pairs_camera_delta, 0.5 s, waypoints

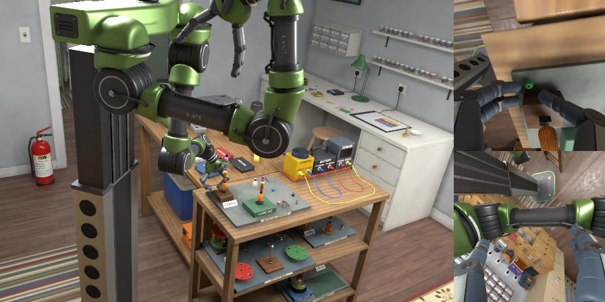R -41 -221 922, -43 77 47, 86 51 -4, 126, tips 0 -75 145, 12 74 147, -12 74 147. L -60 176 1886, -4 95 32, 95 -6 29, 24, tips 0 21 130, 12 -20 131, -12 -20 130. Base. Camera 1884, 8 -90 -44

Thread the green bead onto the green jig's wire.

R: position x=+0 y=+0 z=+0 rotation rx=-0.1 ry=+0.0 rz=+0.0 thumb thumb_x=+0 thumb_y=+0 thumb_z=+0 | L: position x=-2 y=+20 z=+12 rotation rx=-0.4 ry=-0.1 rz=+0.0 grip=+1 thumb thumb_x=+0 thumb_y=+0 thumb_z=+0 index index_x=+0 index_y=+0 index_z=+0 middle middle_x=+0 middle_y=+0 middle_z=+0 | base forward=+0 left=+0 turn_left=+0.0
